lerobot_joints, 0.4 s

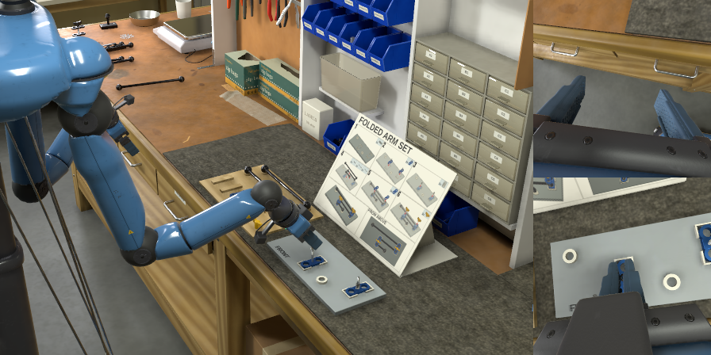R joints 20 8 106 10 -77 -15, 586 -364 82, 62 -5 -79, -8 -100 0, 9. L joints 29 -12 132 0 -85 146, 419 402 101, 51 29 -81, 0 -94 -33, 94. Torso joints 807. Base. Camera -434 -1686 1192, 48 73 -48, 83 -55 0
{"right_j1.pos": 20.4, "right_j2.pos": 8.2, "right_j3.pos": 106.0, "right_j4.pos": 9.9, "right_j5.pos": -77.2, "right_j6.pos": -14.8, "right_grip.pos": 10, "left_j1.pos": 28.7, "left_j2.pos": -11.5, "left_j3.pos": 132.0, "left_j4.pos": -0.3, "left_j5.pos": -84.6, "left_j6.pos": 146.1, "left_grip.pos": 100, "t1.pos": 807.3, "forward.pos": 0.0, "left.pos": 0.0, "turn_left.pos": 0.0}

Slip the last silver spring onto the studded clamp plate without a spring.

{"right_j1.pos": 20.4, "right_j2.pos": 7.9, "right_j3.pos": 105.3, "right_j4.pos": 9.9, "right_j5.pos": -76.2, "right_j6.pos": -15.0, "right_grip.pos": 0, "left_j1.pos": 28.7, "left_j2.pos": -11.5, "left_j3.pos": 132.0, "left_j4.pos": -0.3, "left_j5.pos": -84.6, "left_j6.pos": 146.1, "left_grip.pos": 100, "t1.pos": 807.3, "forward.pos": 0.0, "left.pos": 0.0, "turn_left.pos": 0.0}
